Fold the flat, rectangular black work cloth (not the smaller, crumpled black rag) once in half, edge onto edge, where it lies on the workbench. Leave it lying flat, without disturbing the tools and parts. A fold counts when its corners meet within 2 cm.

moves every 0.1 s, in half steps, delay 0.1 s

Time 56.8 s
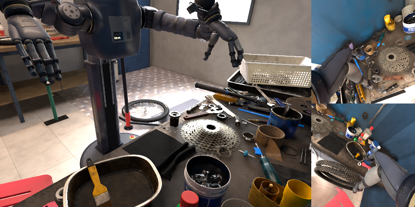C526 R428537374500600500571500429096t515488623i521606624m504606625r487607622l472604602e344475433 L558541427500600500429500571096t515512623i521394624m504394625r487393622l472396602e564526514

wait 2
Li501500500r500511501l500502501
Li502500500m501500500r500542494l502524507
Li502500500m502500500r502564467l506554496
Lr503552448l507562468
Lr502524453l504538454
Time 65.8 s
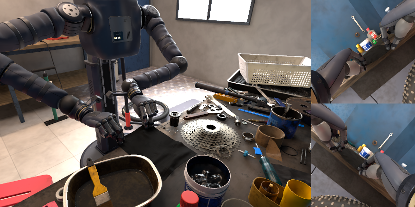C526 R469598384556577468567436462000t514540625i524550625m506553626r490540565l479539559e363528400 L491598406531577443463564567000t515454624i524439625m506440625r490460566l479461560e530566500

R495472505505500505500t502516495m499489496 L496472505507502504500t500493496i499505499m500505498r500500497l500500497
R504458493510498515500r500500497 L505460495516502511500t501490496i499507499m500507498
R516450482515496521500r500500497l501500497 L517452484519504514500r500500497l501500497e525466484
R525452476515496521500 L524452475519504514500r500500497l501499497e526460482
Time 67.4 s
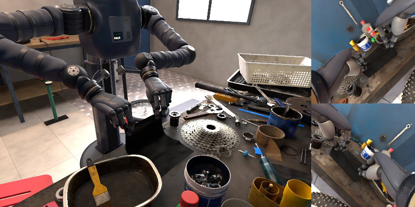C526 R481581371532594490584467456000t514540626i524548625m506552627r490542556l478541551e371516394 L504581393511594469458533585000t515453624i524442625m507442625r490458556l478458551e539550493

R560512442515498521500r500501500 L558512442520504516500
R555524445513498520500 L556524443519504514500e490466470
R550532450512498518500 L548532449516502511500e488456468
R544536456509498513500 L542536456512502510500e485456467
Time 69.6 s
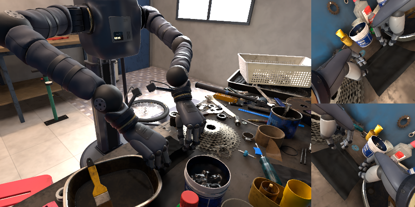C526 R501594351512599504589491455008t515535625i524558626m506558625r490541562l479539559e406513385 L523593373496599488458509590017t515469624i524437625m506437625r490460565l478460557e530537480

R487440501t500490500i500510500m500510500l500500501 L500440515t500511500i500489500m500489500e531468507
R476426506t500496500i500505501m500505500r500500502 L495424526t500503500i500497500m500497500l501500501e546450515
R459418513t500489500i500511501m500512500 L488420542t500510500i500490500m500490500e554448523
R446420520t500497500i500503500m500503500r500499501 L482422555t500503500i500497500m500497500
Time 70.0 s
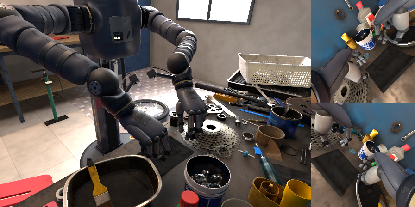C526 R497580352512599503589491455024t515527624i524566625m506567625r490541565l479539560e396507386 L523580377497599488457509590032t515477624i524429625m506429625r490460566l479461559e539529483

R438434522t500490500i500510500m500510500r500499501 L482434564t500511500i500489500m500489500l500500501
R441450519t500487500i500512500m500512500e434484519 L485450560t500509500i500492500m500492500
R464474511t500488500 L491474539
R489492503
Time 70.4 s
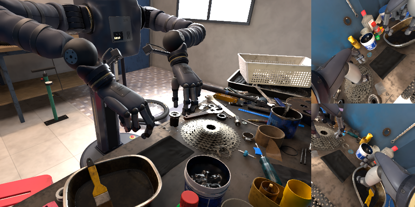C526 R484567356512599503589490455053t515513624i524581625m506581625r490540566l479539560e383503389 L519567390497599488457510590055t515488624i524418625m506418625r490460566l479461560e548524490

hold
L501502498
R500500500
hold
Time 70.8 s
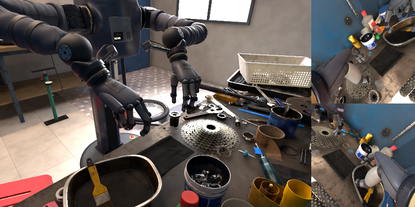C526 R484567356512599504589491455057t515511624i524583625m506583625r490540566l479539560e383503389 L519567390496599488457509590057t515489624i524417625m506417625r490460566l479461560e548524490

hold
R500498500 L500500500
hold
hold
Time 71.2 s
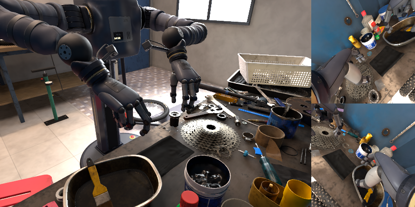C526 R484567356512599504589491455057t515511624i524583625m506583625r490540566l479539560e383503389 L519567390496599488458509590057t515489624i524417625m506417625r490460566l479461560e548524490

hold
hold
R500500500 L500498500
hold
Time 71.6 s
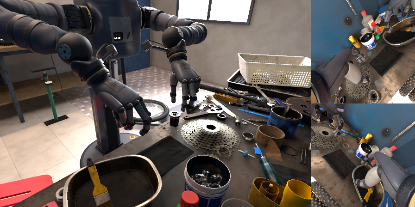C526 R484566356512599504589491455057t515511624i524583625m506583625r490540566l479539560e383503389 L519567390496599488458509590057t515489624i524417625m506417625r490460566l479461560e548524490

hold
hold
hold
hold
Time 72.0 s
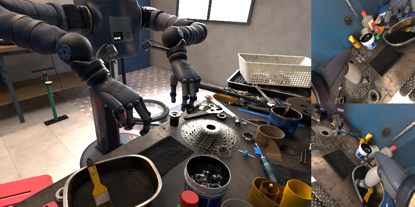C526 R484566356512599504589491455057t515511624i524583625m506583625r490540566l479539560e383503389 L519566390496599488458509590057t515489624i524417625m506417625r490460566l479461560e548524490

done
